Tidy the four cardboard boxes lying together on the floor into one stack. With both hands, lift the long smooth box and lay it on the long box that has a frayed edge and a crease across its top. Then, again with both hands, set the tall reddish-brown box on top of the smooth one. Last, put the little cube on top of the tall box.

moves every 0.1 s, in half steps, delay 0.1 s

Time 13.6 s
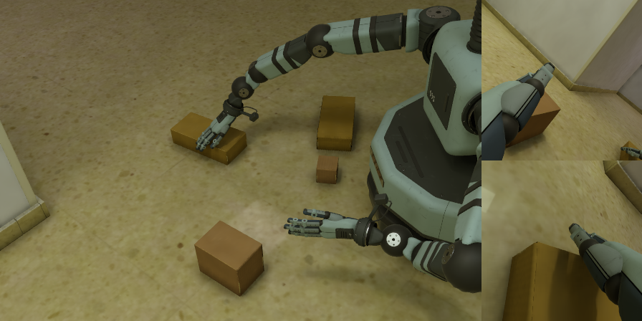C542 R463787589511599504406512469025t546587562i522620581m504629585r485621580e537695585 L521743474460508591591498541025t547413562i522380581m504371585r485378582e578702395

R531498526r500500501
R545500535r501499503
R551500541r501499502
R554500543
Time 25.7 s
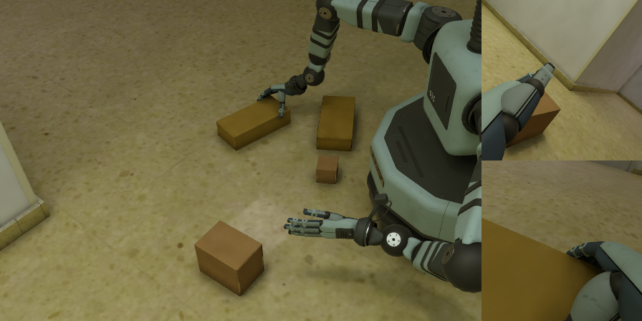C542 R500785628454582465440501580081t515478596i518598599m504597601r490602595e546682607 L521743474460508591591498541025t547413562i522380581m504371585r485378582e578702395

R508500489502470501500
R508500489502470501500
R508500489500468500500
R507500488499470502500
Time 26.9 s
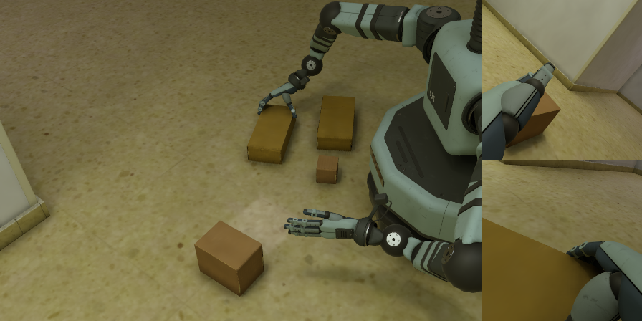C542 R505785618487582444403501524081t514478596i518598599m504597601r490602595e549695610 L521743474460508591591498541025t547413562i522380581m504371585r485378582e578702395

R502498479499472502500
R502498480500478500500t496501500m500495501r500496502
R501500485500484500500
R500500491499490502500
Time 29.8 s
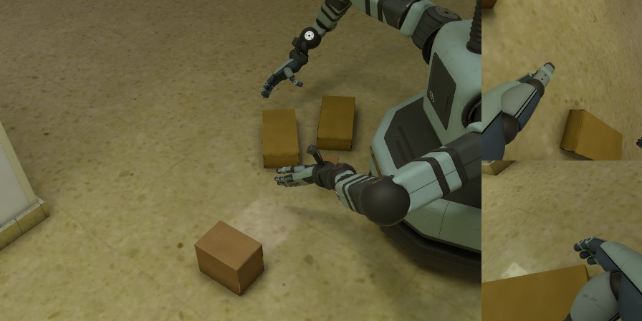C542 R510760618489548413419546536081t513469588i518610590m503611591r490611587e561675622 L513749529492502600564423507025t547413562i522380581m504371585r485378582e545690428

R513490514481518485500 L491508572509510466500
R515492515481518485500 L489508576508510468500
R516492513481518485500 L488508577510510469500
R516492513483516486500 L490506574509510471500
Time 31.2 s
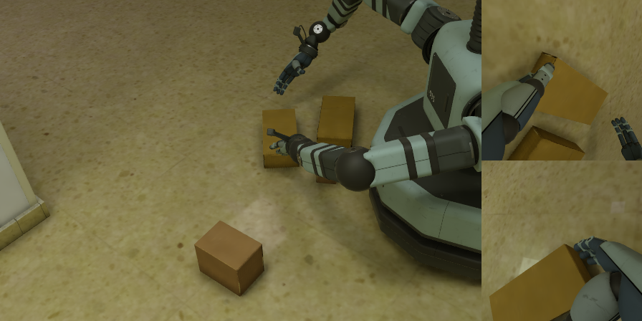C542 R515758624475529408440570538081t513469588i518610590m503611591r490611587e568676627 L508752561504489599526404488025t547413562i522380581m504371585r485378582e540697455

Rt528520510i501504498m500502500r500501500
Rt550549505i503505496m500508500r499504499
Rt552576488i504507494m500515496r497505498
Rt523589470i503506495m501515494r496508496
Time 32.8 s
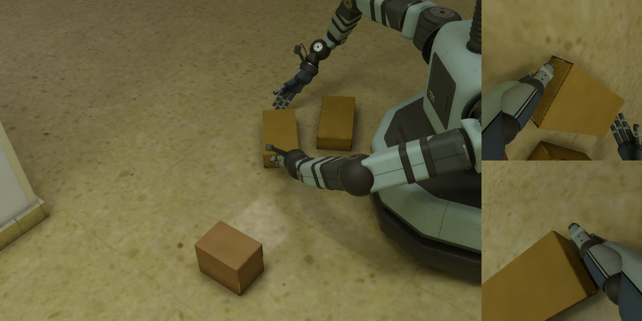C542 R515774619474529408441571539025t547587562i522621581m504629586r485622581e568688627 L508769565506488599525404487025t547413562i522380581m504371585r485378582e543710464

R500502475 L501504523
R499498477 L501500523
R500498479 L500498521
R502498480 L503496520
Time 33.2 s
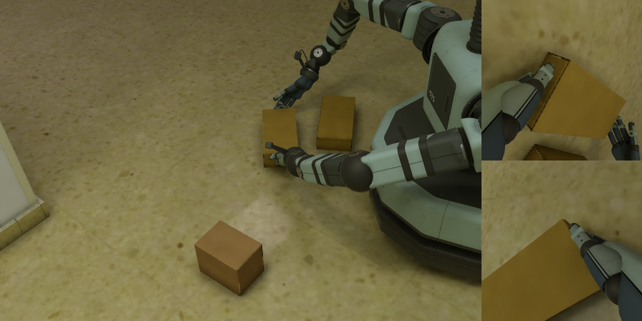C542 R515775615474530408442571540026t547587562i522622580m504630584r485622581e565686626 L507769569505488599525404487026t547413562i522380581m504369583r485378582e544711469

R499496481i500499501r500499501 L502496517m500502503
Lm500503504r500499499
Lm500505506
Ri500496504m499496505 Li501500501r501499499
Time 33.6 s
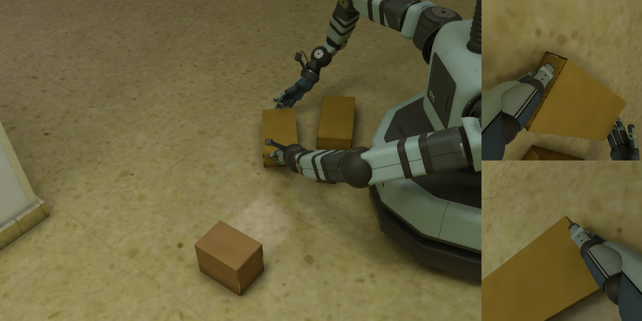C542 R515775613473531409442570541028t547587562i523623578m504632582r485624579e564685625 L507769570505490599525404490027t547413562i522380581m503368582r485377581e544711470

Ri500496505 Lm501506506
R500492491m499495506r500497504 L505492507
R500482491i500497504m499494507 L505482507506502501500m501506506
R503464490495498502500i500495506m499494507r500496505 L505462507506504501500m501505506
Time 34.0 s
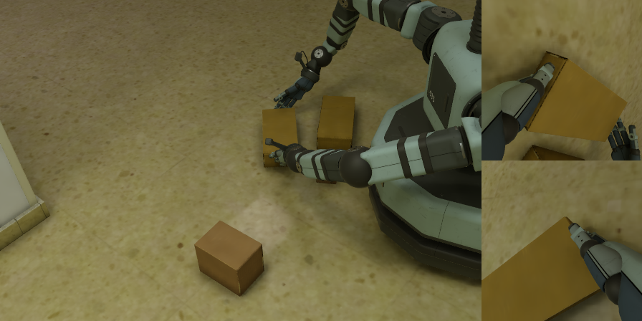C542 R515774614473531409442570541027t547587562i523622579m504631583r485624580e564683625 L507769570505491599525404490027t547413562i523379581m504368581r485377580e544710470

R511442492495500502500i500495506m499493507r500496505 L509440509506506501500
R524428493496504500500i500495506m499493507r500495505 L518428512506508501500i500501500m500506508r500501501
R544426494496508500500i500495505m499494507e505432491 L532424517507512499500m500507509
R564436498495510502500m499494507r501496504 L546432525507516499500r499501501
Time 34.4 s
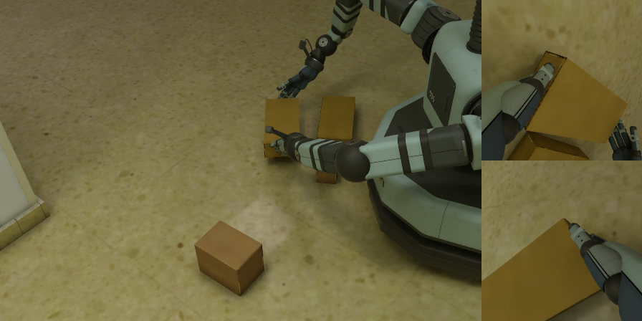C542 R521761615468531411445570545025t547587562i522620581m504629585r485621582e565669624 L511756571509491599525404489027t547413562i523379581m504368581r486377580e541700466

R578452503495512502500i500496504 L557446529507518499500m501509510r499501501
R584468504495510502500r501496504e542474518 L570464531507518499500i500501501m501509511r499502502
R589480507495508502500i500496504r501497504e559484530 L578476533507516499500i500500499m501510511e501502507
R590492510493504501500e564498532 L584484534507512499500i500500499m500511512r500502502e503512511
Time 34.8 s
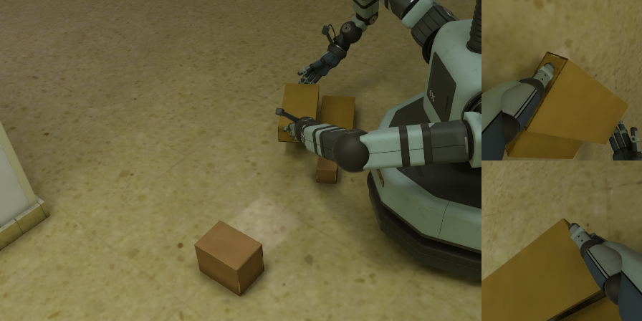C542 R539753618458532415449570551025t547587562i522620582m504629586r485621582e573661627 L524749576520491598523404486026t547413562i523380582m504369583r485378581e540695467

R589498512e563508531 L590490535i500500498m500510511
R586500513i500496505r501497503e560514528 L595494535i500500498m500511511r501500500
R583502511e559516525 L594498532i500499497
R570508508i500496504r501498502e554522522 L580500529i500499496m501511512
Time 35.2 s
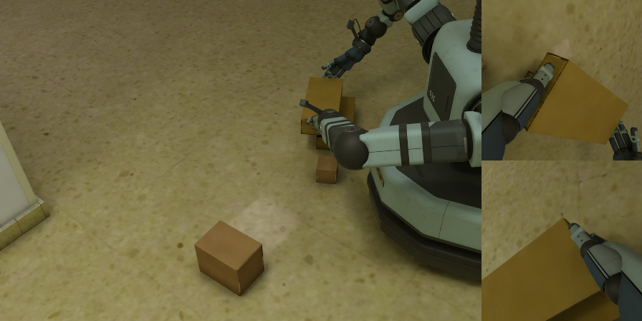C542 R558754624457532416451570552025t547587562i522620582m504629586r485621582e586663632 L542749582522492597523404486025t547413562i522380583m503370584r485379582e540697470

R553512503i500496504m499494506e544526519 L562504524i500498495m501512512
R531512496e523524512 L541506517i501498495m501513513
R513506493 L522498514i500500499
Rm499494506 Li500499501
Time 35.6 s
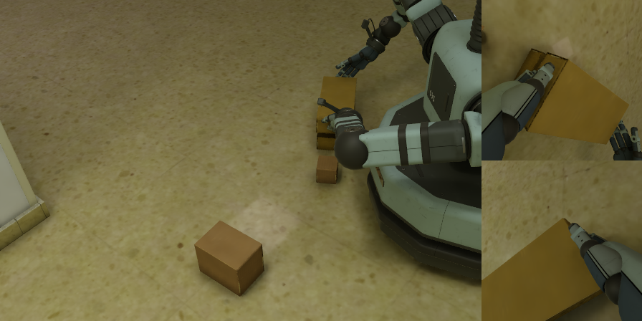C542 R566756626457532416450570552025t547587562i522620581m504629585r485622582e591666634 L550751584522492597523404487026t547413562i523378578m503369584r485378582e542699473

Li500499501m501513513
L507492508i500501503m501514513
R497504489 L507498508
R496514491r500497503 L508508511i500501502m501515514
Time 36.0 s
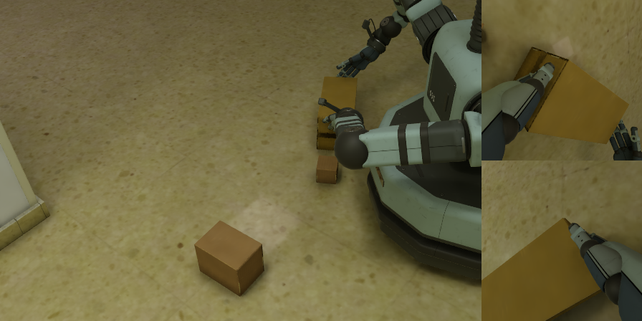C542 R566756626457532416450570552025t547587562i522621581m504629585r485622582e591666635 L550752584522492597523404487026t547413562i523379581m503370585r485378582e542699473

R496520491 L508514511i500499499
R499520490495494502500 L508512511510500499500m502514513
R497516489 L506510510
R497512489m499493507 L506506510
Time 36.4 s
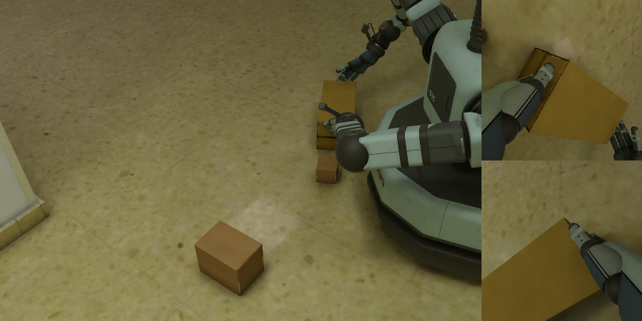C542 R566761627458532415450570551025t547587562i522621581m504629585r485622582e593670636 L550756585521492597524404487026t547413562i523378580m504371585r485378582e543703474

R498508487 L506502510m501515514
R498504487
L508494511508502498500m500513512
Rm498493508
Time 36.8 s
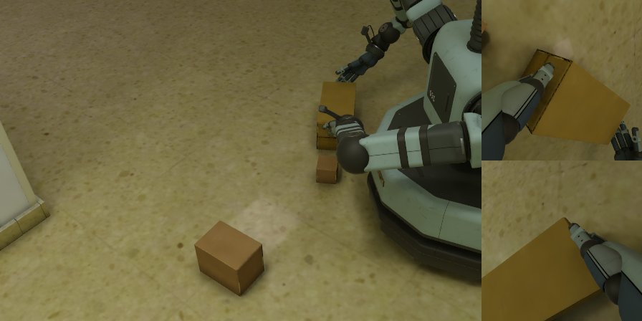C542 R566762627458533416450569552025t547587562i523621581m504629585r486621582e593670636 L550758584521492598524404487025t547413562i523378580m505373588r485378582e543703474

hold
R500500496i499495505 L505494503m499511510
R502500508m498493507r500498503 L499494488
R505500525m498494506 L494494474m498510509
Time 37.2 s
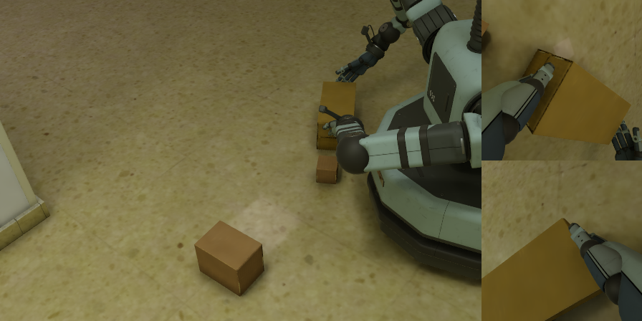C542 R566762628458532415449569551023t547587562i523618583m504627588r486620584e594671636 L550757583521491597523404486023t547413562i523378580m504376591r485378582e542703472

R509500541i499498503m498494505r500501500 L491494459
R508484536496496500500i500502499m499501499r500501498 L486484454502500501500m499499499
R501454514497492501500i500504496m501505495r500502497 L484460462494498506500m500490491
R492428493497486501500m501506494r500500499 L473448461487498511500m500489490
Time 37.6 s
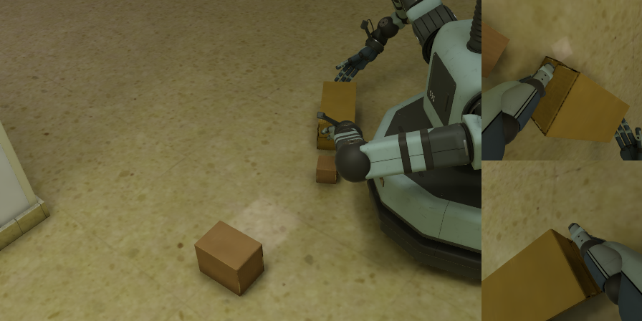C542 R567758635461529413447571547022t547587562i522619584m502625590r486620585e595672636 L548753575521492597525404487022t547413562i523378580m503379594r485378582e540698464

R481416476498482499500i500502497m501504495r500499500e479430480 L458454443483496514500
R470420459498478499500r499502497e476424473 L447468426481494515500m500497496
R458432443499476502500 L441480420478494515500
R450452432498476499500 L441490420475496516500
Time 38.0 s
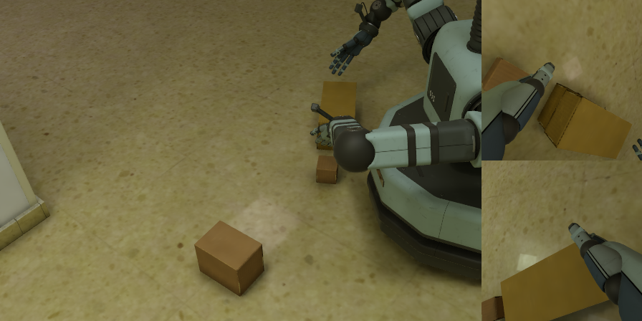C542 R561741626475528407441571537025t547587562i522620581m503628585r485618586e588656630 L537746560517508598535406502025t547413562i523378580m503372586r485378582e539682454

R445470425498476499500 L441496420474496518500
R442482419499474502500r500503496 L441498420473494520500
R442494419499474502500 L442500421473494520500
R440500418498474499500 L441500420473494520500
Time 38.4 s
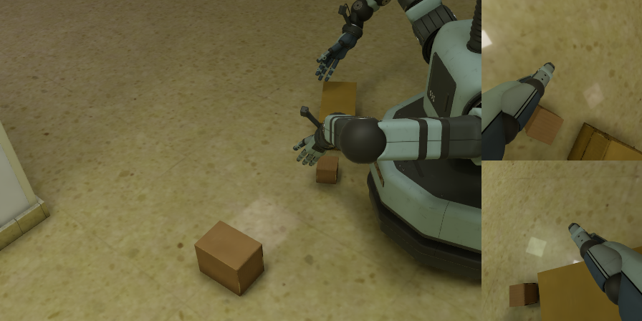C542 R549737608494527404435572524025t547587562i522621581m503629585r485619585e577649622 L524746542510530595547415522026t547413562i523378580m503371585r485378582e541670447

R439504419498474499500 L442500421473492520500
R439506419500474500500 L444500422473492520500
R441506420500476500500 L445500425473494520500
R442504419500478500500 L443502424473494520500
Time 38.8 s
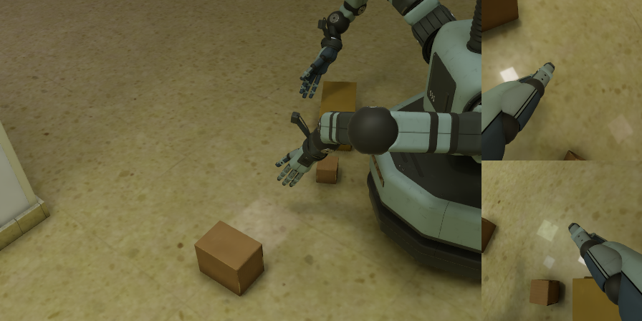C542 R537739590513526404432573510025t547587562i522621581m503629585r485619585e566649615 L511747524500549587557429540026t547413562i523378580m503371585r485378582e543662443

R440504418500480500500 L443502424473494520500
R440506418500482500500 L443500424472494522500e507486492
R443506417499484502500 L443500424471492521500
R444504418499490502500 L443502424473492520500
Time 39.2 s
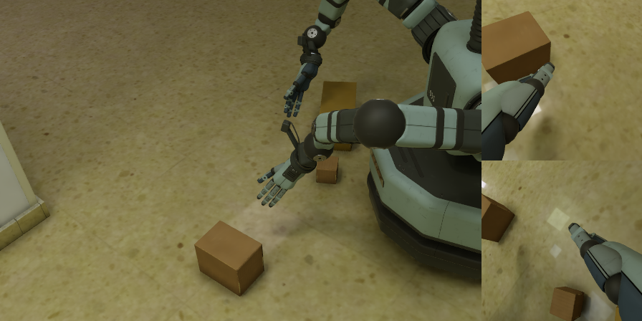C542 R524740572527525407431573499025t547587562i522621581m503629585r485619585e556651607 L498749507487566574564448557026t547413562i523378580m503371585r485378582e545658442

R443504417 L443502424473494520500
R443504420 L444504422474494518500
R443506420 L443506424474494518500
R444506418 L443512424476494519500
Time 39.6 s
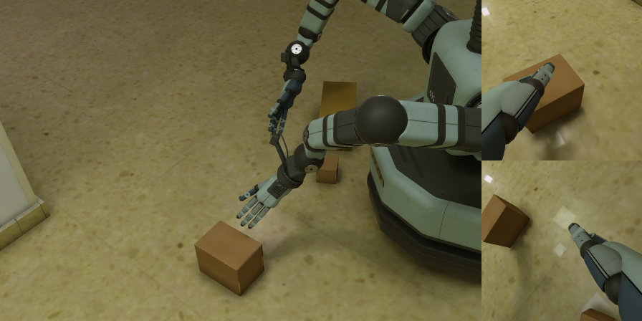C542 R512742553529525408432573498025t547587562i522621581m503629585r485619585e549653598 L485750489474576559567470568026t547413562i523378580m503371585r485378582e545657442

R444504418e465516447 L444518427477494517500
R447504421 L450528432480494516500
R451504426 L458536443483496516500
R460504440 L470542459485496510500
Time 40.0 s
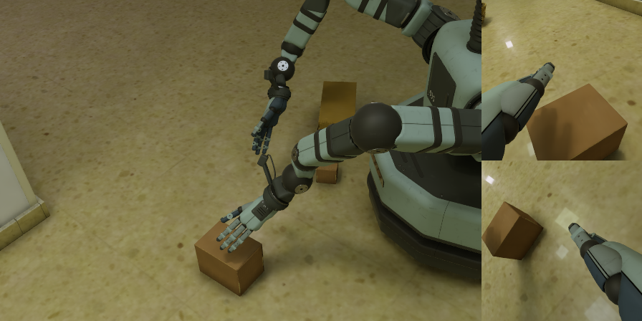C542 R501744536529525408432573498025t547587562i522621581m503629585r485619585e542657588 L474757474463581545567490574026t547413562i523378580m503371585r486378582e543663443

R468502453 L483542477489496508500
R478500470 L494532490493498505500
L499514497
R499498497
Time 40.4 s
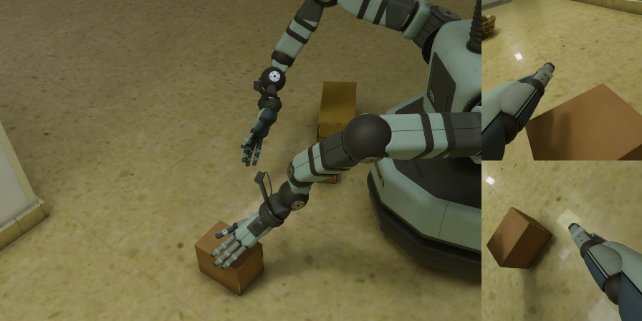C542 R496744529529525408432573498025t547587562i522621581m503629585r485619585e540659584 L471763470459582540566496575026t547413562i523378580m503371585r486378582e541669445

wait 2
Lt503502501i500501501
Lt519517508i498503503m500502502
Lt525545521i497505505m500508504r501503503
Lt508573532i496507507m500513505r502505503
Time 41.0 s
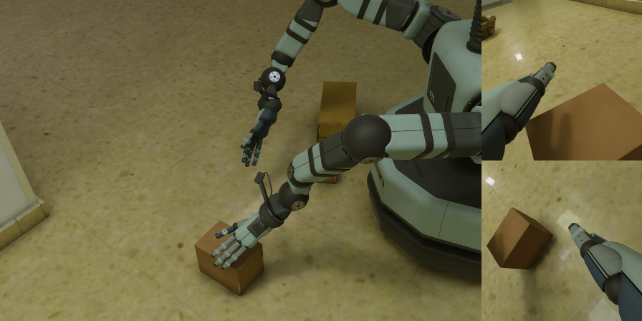C542 R496744529529525408431573498025t547587562i522621581m503629585r485619585e540659583 L471763470459582540566496575032t557421566i522380582m503373587r486378582e541669445

Lt471588527i497509507m500512503r504509505
Lt443578509m500510501r503505502
Lt454549496r502503501
Lt474525490r501502501
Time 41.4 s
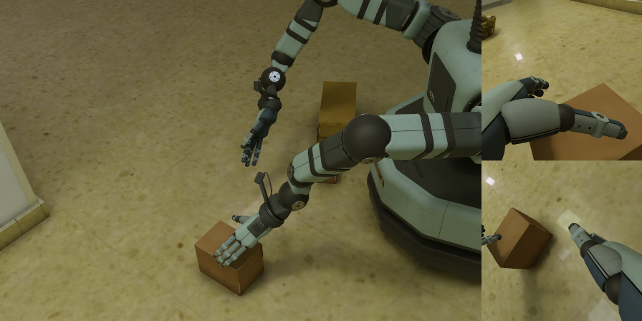C542 R496744529529525408431573498025t547587562i522621581m503629585r485619585e540659583 L471763470459582540566496575081t530516598i518389590m503388591r489387587e541669445

Lt490510493r500502501
hold
hold
L500500500499500502500
